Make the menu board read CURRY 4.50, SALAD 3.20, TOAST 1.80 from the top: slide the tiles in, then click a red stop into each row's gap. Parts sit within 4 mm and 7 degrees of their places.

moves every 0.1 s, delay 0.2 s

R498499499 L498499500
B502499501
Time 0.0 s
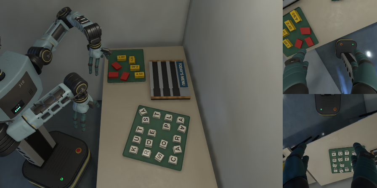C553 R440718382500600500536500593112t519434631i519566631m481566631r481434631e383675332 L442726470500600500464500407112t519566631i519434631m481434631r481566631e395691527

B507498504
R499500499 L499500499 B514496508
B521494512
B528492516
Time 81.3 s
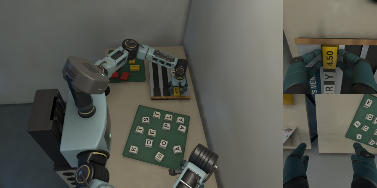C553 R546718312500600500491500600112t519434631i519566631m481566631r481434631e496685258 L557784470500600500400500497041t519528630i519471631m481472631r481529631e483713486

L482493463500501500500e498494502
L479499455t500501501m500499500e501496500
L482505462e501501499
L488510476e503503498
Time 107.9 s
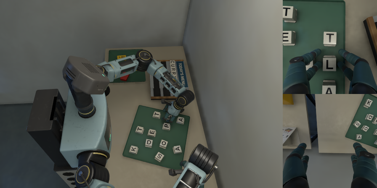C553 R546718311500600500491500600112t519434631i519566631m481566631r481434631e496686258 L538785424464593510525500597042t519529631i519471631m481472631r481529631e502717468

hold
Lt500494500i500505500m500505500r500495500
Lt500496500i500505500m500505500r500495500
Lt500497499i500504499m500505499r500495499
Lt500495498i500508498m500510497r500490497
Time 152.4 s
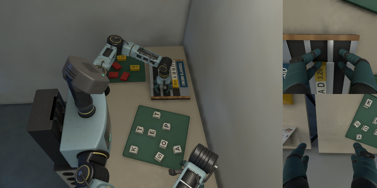C553 R546718312500600500491500600112t519434631i519566631m481566631r481434631e496685258 L534781472500600500400500498043t519530631i519470631m481470631r481530631e462713495

L495482473492473499500
L493487462490464497500
L491491449488459496500m500501500
L489495440488457494500
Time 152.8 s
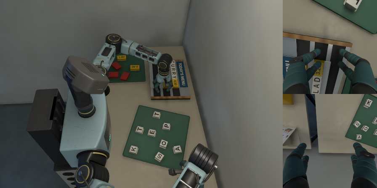C553 R546718312500600500491500600112t519434631i519566631m481566631r481434631e496685258 L533774464503600493404501472044t519530631i519470631m481469631r481530631e460711495

L488499434488457493500
L487502433489456491500
L488505439490456490500e506504499
L489507447491458489500
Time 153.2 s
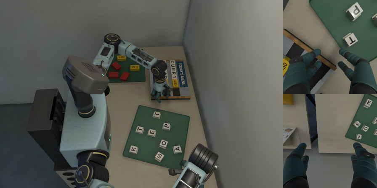C553 R546718312500600500491500600112t519434631i519566631m481566631r481434631e496685258 L530773443517598486430501428044t519530631i519470631m481470631r481530631e459712496

L492508460493465490500
L494508472495475492500
L496505484497485495500
hold
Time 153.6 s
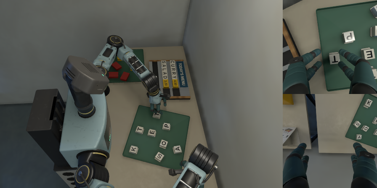C553 R546718312500600500491500600112t519434631i519566631m481566631r481434631e496685258 L528776428534594489467501406044t519530631i519470631m481470631r481530631e463715494

hold
hold
L499500500
hold
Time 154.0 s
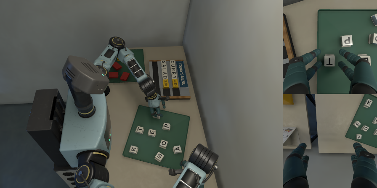C553 R546718312500600500491500600112t519434631i519566631m481566631r481434631e496685258 L528777426536593490473500404044t519530631i519470631m481470631r481530631e464716494

L499504500
L499511500
L499517500
L499520500
L499518500
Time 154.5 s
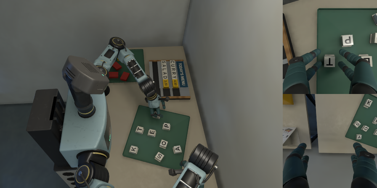C553 R546718312500600500491500600112t519434631i519566631m481566631r481434631e496685258 L528780426536593490473500404044t519530631i519470631m481470631r481530631e464717494

L499514500
L499508500
hold
hold
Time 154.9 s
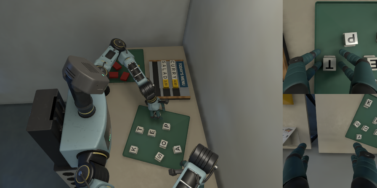C553 R546718312500600500491500600112t519434631i519566631m481566631r481434631e496685258 L528785426536593490473500404044t519530631i519470631m481470631r481530631e464719493

hold
L499500500
hold
hold
L499500501
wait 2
L499500500
